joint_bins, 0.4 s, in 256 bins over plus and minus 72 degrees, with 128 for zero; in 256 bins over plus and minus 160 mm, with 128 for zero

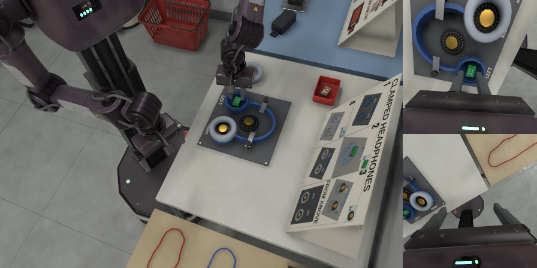R joints -8 0 -22 117 -10 -109 31, 367 -80 179, 0 0 -100, 0 -100 0, 110. L joints 47 61 -93 111 -56 -33 -105, 300 243 60, 0 0 -100, -82 -58 0, 29. Torso joints 945. Base. Camera 877 -220 1070, -46 24 -85, 64 75 -14

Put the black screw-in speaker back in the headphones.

128 128 128 128 128 128 128 255 122 122 142 121 118 128 202 102 128 128 128 128
